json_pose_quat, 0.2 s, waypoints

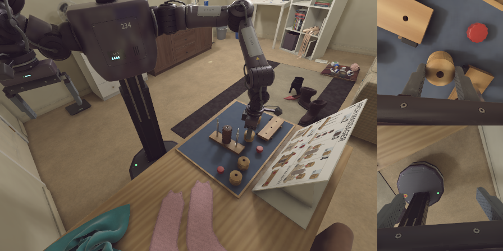R 368 -248 397, 0 0 -100, 0 -100 0, 110. L 491 397 63, 0 0 -100, 62 -78 0, 43. Base. Camera 901 -57 662, -68 26 -68, 43 90 -9
{"right": {"position": [0.368, -0.248, 0.397], "rotation": [0.000, -1.000, 0.000, 0.001], "gripper": 0.110}, "left": {"position": [0.491, 0.397, 0.063], "rotation": [0.001, -0.944, -0.330, 0.002], "gripper": 0.043}, "base": [0.000, 0.000, 0.000]}

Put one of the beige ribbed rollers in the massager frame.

{"left": {"position": [0.488, 0.393, 0.109], "rotation": [0.001, -0.945, -0.326, 0.002], "gripper": 0.033}}
